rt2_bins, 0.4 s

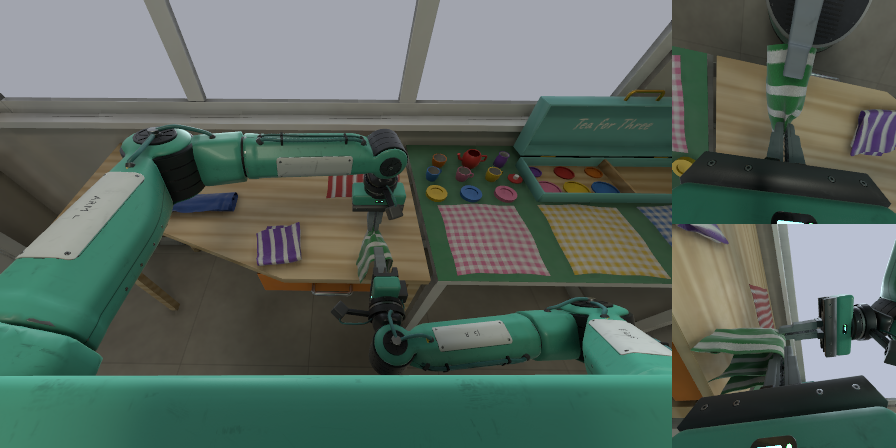R 449 -97 875, 100 -1 -9, 9 2 100, 3. L 534 -93 870, -4 0 -100, 0 100 0, 4. Base. Head 0 52. Camera 130 -1 1395, 61 0 -79, 0 -100 0

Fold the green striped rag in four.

0 153 118 129 128 140 128 246 152 118 128 128 128 128 255 128 128 128 128 128
